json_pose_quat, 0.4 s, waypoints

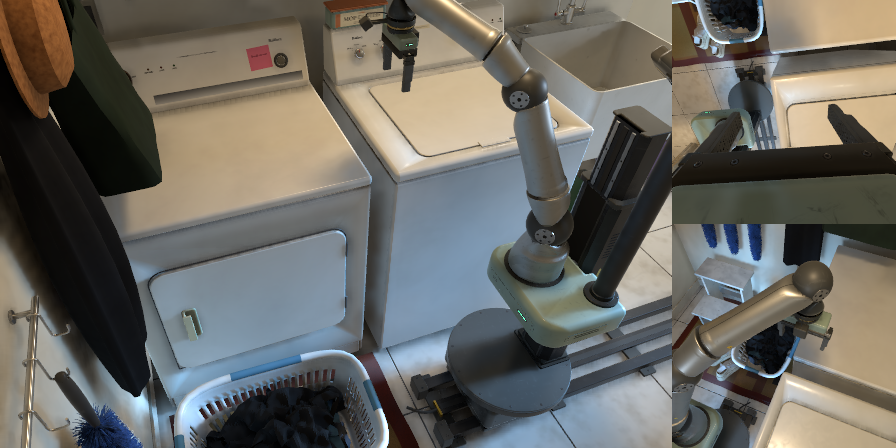R 354 -339 1191, 0 0 -100, 0 -100 0, 110. Base. Camera 892 786 1851, -23 -69 -69, -95 32 0
{"arm": {"position": [0.354, -0.339, 1.191], "rotation": [0.000, 1.000, 0.000, 0.001], "gripper": 0.110}, "base": [0.000, 0.000, 0.000]}

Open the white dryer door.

{"arm": {"position": [0.356, -0.339, 1.190], "rotation": [0.000, 1.000, 0.000, 0.000]}, "base": [0.078, 0.002, 0.001]}
